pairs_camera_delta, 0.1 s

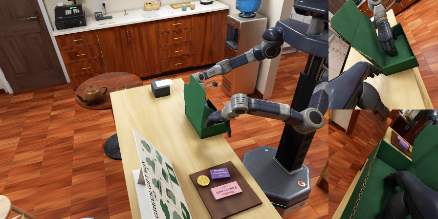R 235 48 1416, 7 82 57, 12 56 -82, 96, tips 15 -13 123, 21 106 124, 4 107 126, -12 107 122, -28 105 102. L 272 96 1158, 10 82 56, 57 41 -71, 96, tips 15 12 123, 19 -104 125, 4 -106 125, -12 -107 122, -28 -103 103. Base. Camera 914, -7 -80 -60

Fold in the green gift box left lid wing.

R: position x=+0 y=+6 z=+6 rotation rx=+1.2 ry=+0.1 rz=-0.2 thumb thumb_x=+0 thumb_y=+2 thumb_z=+0 index index_x=+0 index_y=+0 index_z=+0 middle middle_x=-1 middle_y=-2 middle_z=+1 ring ring_x=+0 ring_y=+0 ring_z=+0 little little_x=+0 little_y=+0 little_z=+1 | L: position x=+3 y=-14 z=+17 rotation rx=+0.2 ry=+7.4 rz=+5.2 thumb thumb_x=+0 thumb_y=+0 thumb_z=+0 index index_x=+2 index_y=-2 index_z=-1 middle middle_x=-1 middle_y=-1 middle_z=+1 ring ring_x=+0 ring_y=+0 ring_z=+0 little little_x=+0 little_y=-1 little_z=+0 | base forward=+0 left=+0 turn_left=+0.0
